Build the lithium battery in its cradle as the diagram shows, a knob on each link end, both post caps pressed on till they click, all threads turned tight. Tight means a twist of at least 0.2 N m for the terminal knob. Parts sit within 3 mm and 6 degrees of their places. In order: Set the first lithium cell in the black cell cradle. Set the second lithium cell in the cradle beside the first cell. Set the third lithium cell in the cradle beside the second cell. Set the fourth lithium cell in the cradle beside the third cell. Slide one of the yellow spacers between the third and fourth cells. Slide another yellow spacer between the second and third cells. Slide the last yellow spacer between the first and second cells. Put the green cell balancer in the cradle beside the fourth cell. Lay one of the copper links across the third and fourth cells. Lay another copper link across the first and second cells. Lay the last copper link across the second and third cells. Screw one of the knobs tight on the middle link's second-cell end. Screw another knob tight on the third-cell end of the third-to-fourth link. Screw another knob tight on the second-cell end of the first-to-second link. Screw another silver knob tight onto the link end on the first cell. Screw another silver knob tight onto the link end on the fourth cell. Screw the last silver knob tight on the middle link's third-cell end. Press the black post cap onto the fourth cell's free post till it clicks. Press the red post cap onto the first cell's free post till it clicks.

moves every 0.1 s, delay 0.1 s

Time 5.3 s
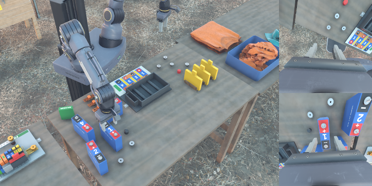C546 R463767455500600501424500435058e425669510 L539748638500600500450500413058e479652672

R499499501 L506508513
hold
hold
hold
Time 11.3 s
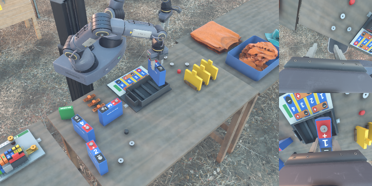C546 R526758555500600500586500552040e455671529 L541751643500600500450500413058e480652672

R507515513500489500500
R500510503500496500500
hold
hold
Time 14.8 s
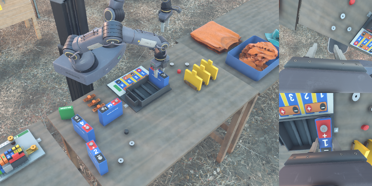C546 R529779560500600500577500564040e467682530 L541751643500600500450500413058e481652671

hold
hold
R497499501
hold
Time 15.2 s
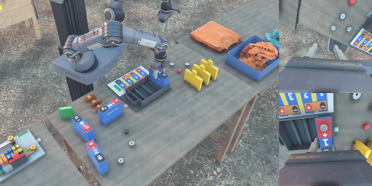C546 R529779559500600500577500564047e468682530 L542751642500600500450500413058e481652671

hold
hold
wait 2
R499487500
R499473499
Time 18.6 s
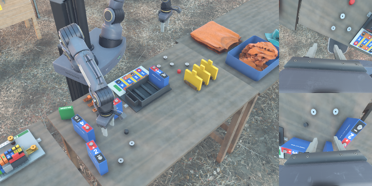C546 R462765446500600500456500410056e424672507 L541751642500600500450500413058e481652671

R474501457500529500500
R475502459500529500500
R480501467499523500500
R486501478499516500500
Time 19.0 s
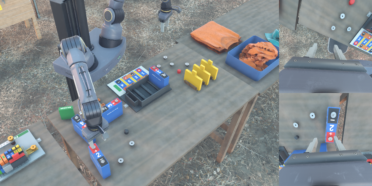C546 R451766428500600500423500436056e426682499 L541751642500600500450501413058e481652671

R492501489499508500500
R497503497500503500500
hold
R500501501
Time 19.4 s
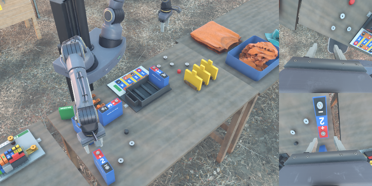C546 R449767423500600500416500445056e426687495 L541751642500600500450501413058e481652671

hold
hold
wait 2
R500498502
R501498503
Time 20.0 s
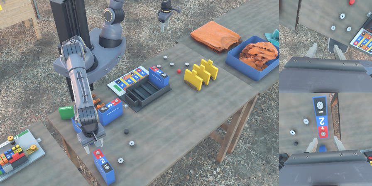C546 R449767423500600500417500445056e426687495 L541751642500600501450501413058e481652671

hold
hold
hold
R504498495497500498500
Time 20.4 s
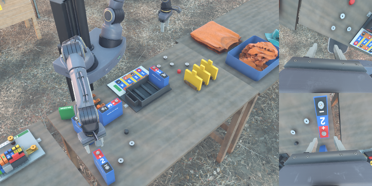C546 R449767424500600500417500445056e426687496 L541751642500600501450501413058e481652671

R510497488494500496500
R516497481491500495500
R519496477490500494500
R518496480491500494500
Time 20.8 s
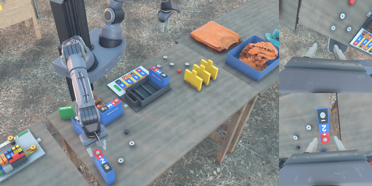C546 R454766418506599491417500445056e426688495 L541751642500600501450501413058e481652671

R513497485493501495500
R507500493496500497500
R502502498498500499500
R499502501
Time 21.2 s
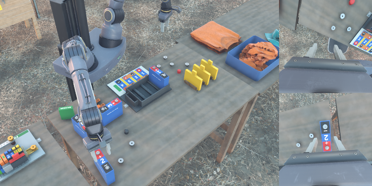C546 R459766412511598483416500445056e427690494 L541751642500600501450501413058e481652671

hold
hold
hold
R499508501
R498517501500500499500
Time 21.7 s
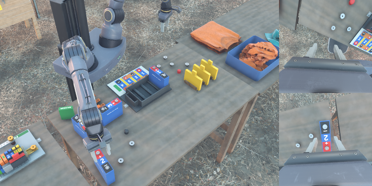C546 R459767412511598482416500445056e427690494 L541751642500600501450501413058e481652671

R498524501
R499523500
R499522501
R499518501
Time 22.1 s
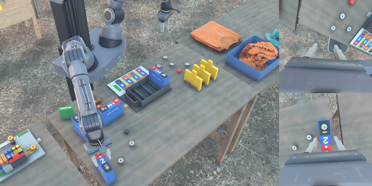C546 R459777412512598483416500445056e427693492 L541751642500600501450501413058e481652671

R499510501
hold
hold
R500498501500500500460
R500498501500500500460
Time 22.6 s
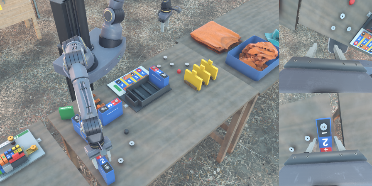C546 R458781412512598483416500445056e428695491 L541751642500600501450501413058e481652671

R500499501500500500460
R499499501500500500460
R499499501500500500490
R499499502500500500490
R499499501500500500490
hold
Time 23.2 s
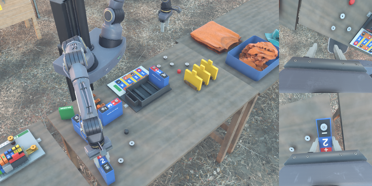C546 R459781412512598483416500445040e428695491 L541751642500600501450501413058e481652672

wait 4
R500487503500499500500
R502476508500496500500
R510470521499486500500
R517471538498476499500
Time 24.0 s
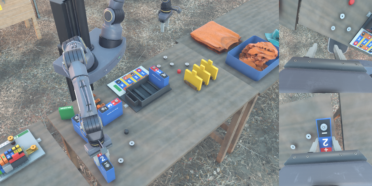C546 R459777414512598484419500441040e427693492 L541751642500600501450501413058e480652672

R521479547499471499500
R521485548500470500500
R521491548500469500500
R521491549500468500500
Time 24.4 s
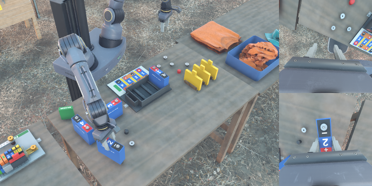C546 R468771432518598490450500413040e424680500 L541751642500600501450501413058e480652672

R520490549500469500500
R520490548500469500500
R520490548500469500500
R519491548500469500500
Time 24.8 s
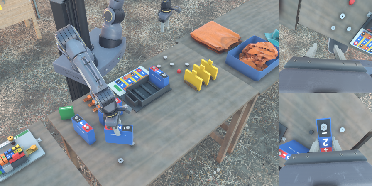C546 R477769452521598499495500400040e421673505 L541751642500600501450501413058e480652672

R520490549500469499500
R519490548500469499500
R519491549500469500500
R519491548500470500500
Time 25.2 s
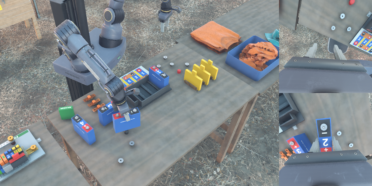C546 R485767472520598508539500408040e420669509 L541751642500600501450501413058e480652672

R520491549500469500500
R519490548500469500500e506501501
R518491548500469500500e508502500
R518491548500469499500e512502501
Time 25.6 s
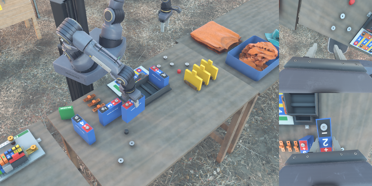C546 R493764492513598515576500435040e422668511 L541751642500600501450501413058e480652672

R518491548500469499500e515501503
R518491547501470500500
R518491546500469500500
R517491546500469500500
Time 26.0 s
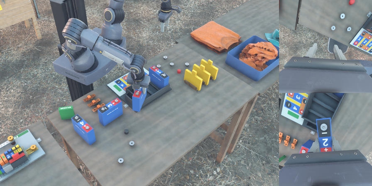C546 R501762512505598520597500475040e428669512 L541751642500600501450501413058e480652672

R518491548500469499500
R518491547501469499500
R518491545501470500500
R518492545500469500500
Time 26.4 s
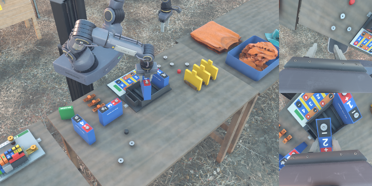C546 R509760531496598520598500520040e438671514 L541751642500600501450501413058e480652672

R518493546500469499500
R516496542500472499500
R511505529500480500500
R506513517501489500500
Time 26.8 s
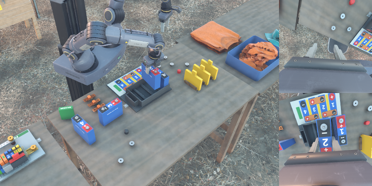C546 R517761550488598516579500561040e453677519 L541751643500600500450500413058e480652672

R501510504
R499501500500499500500
hold
hold
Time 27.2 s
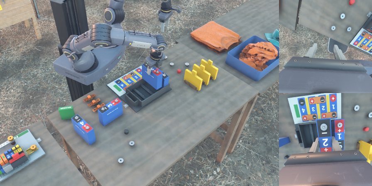C546 R518764551487598516577500564040e455678519 L541751642500600500450500413058e480652672

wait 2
R498496499
R497496499
R498496499
hold
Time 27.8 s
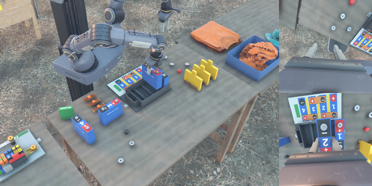C546 R517764551487598516577500564040e455678519 L541751643500600500450500413058e480652672

hold
hold
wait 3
R499502500
R499508500
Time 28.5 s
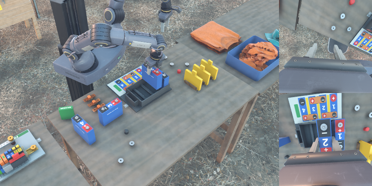C546 R517764551487598516577500564040e455678519 L541751643500600500450500413058e480652672

R499512500
R499514500
R499518499500500500500
R500524498
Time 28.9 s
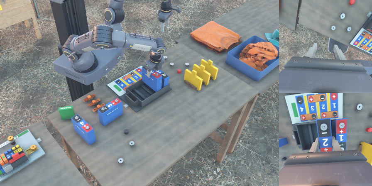C546 R517771551487598516577500564040e457680519 L541751643500600500450500413058e480652672

R500518499
R499511499
hold
hold
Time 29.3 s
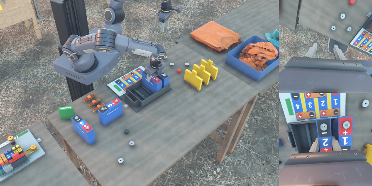C546 R518779551487598516576500564040e460685517 L541751643500600500450500413058e480652672

R498502499499501500510
R498502499499501500507
hold
hold
hold
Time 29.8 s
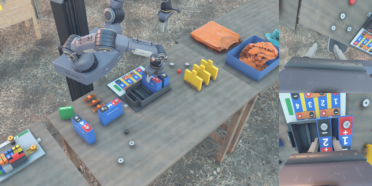C546 R518779551487598516577500564047e460685518 L541751643500600500450500413058e481652671

hold
hold
hold
R499487500
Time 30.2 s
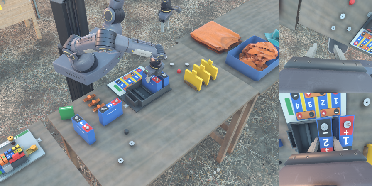C546 R517780551487598516577500564047e460685518 L541751643500600500450500413058e481652671

R498473500
R496458497500502500500
R491452493500506500500
R482464484499513499500
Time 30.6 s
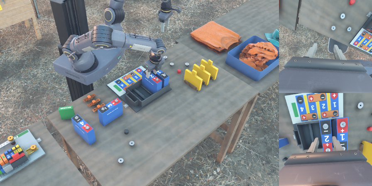C546 R516765550488598516579500561047e454678518 L541751643500600500450500413058e481652672

R473481475498520499503
R469495469497524499500
R468500470497524499504
R468503469497525499500
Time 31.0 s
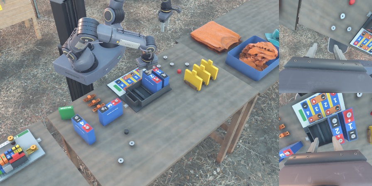C546 R506760540494599515593500537047e442670517 L541751643500600500450500413058e481652671

R468504469497525499500
R468504469497524500500
R467503469496524500503
R468503470496524500500
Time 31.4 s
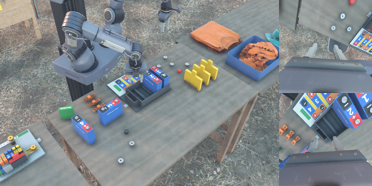C546 R493762527500599512600500502054e427664518 L541751642500600500450500413058e481652671

R468503470497524501500
R467504468497524501500
R467504469497523501500
R467503469496524501500
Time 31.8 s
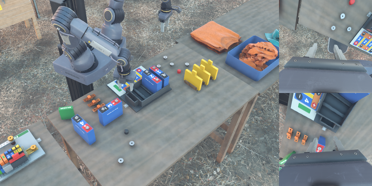C546 R480764514503600507594500467054e416660521 L541751642500600500450500413058e481652671

R468503470497524502504
R467503470497524502500
R468503472497523502500
R474502477498519502500
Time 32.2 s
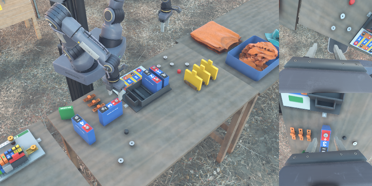C546 R466765501502600502577500437058e409658523 L541751642500600500450500413058e481652671

R482502484499513502500
R490503491499507501500
R496504498
R499503501
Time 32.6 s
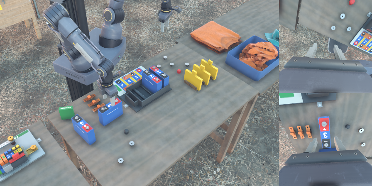C546 R460767495500600500566500425058e407657524 L541751642500600500450500413058e481652671

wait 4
R500499501
hold
R500499501
hold
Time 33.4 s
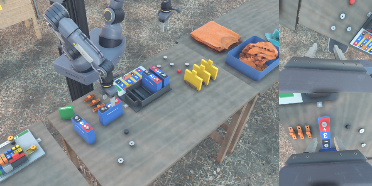C546 R460767495500600500566500425058e408657524 L541751642500600500450500413058e481652671

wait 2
R500508502
R500517502
R500523502
R499524501
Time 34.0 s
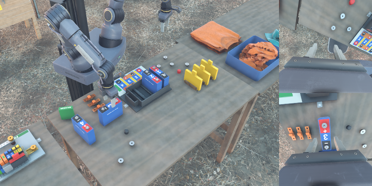C546 R460772495500600500566500425058e411659521 L541751642500600500450500413058e481652671

R499522501
R499518500
R499510501
R499503501
